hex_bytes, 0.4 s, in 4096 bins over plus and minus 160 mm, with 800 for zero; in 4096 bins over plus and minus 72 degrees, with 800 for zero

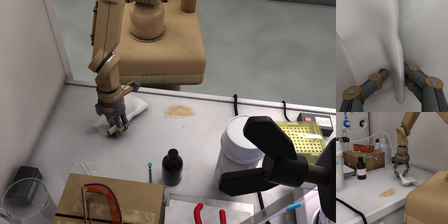R -125 722 548, 1 100 -1, 71 -1 -70, 12, tips 0 -12 122, 10 14 123, -10 14 123. Camera 1638, 2 77 64, 100 -2 0

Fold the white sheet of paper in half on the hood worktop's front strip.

8AC7078007FD7F1B8EE60800800800800800800800800800
